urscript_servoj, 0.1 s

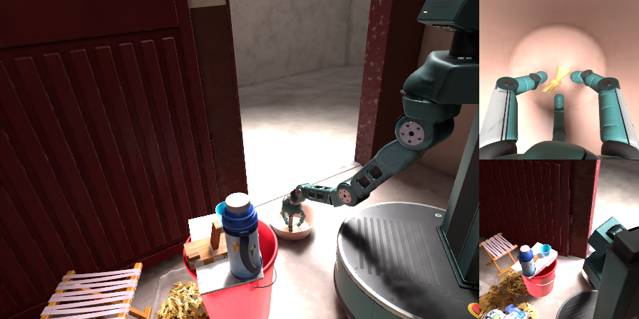R joints 38 26 44 11 -31 163, 468 -293 21, 0 0 -100, -87 49 0, 45, tips 0 -31 152, 27 15 152, -27 15 152. Torso joints 30. Camera 291 795 979, 32 -83 -46, -95 -31 -9
servoj([0.6690, 0.4543, 0.7728, 0.1947, -0.5443, 2.8535])
rq_move(177)
set_thumb([0.000, -0.031, 0.152])
set_index([0.027, 0.015, 0.152])
set_middle([-0.027, 0.015, 0.152])
set_torso([0.030])

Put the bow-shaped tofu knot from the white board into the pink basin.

servoj([0.6690, 0.4409, 0.8195, 0.1849, -0.5770, 2.8652])
rq_move(176)
set_thumb([0.000, -0.032, 0.152])
set_index([0.026, 0.016, 0.152])
set_middle([-0.026, 0.016, 0.152])
